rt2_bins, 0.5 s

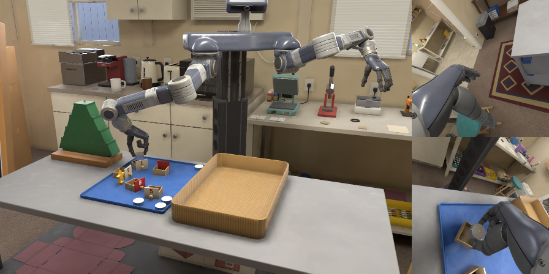R 163 -536 72, 1 0 -100, -20 98 0, 20, tips 15 23 124, 15 72 125, 6 44 67, -9 41 60, -21 40 54. L 366 472 336, 0 0 -100, -100 0 0, 96, tips 15 12 123, 21 -106 124, 4 -106 125, -13 -107 122, -28 -104 102. Base. Camera 1631 -737 629, -90 31 -32, 32 95 0

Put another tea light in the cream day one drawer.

0 127 127 108 128 128 128 241 128 128 128 128 128 128 128 128 128 128 128 128 128 128 128 128 128 128 128 128 128 0 128 128 128 128 128 128 128 128 128 128 128 128 128 128 128 128 128 128
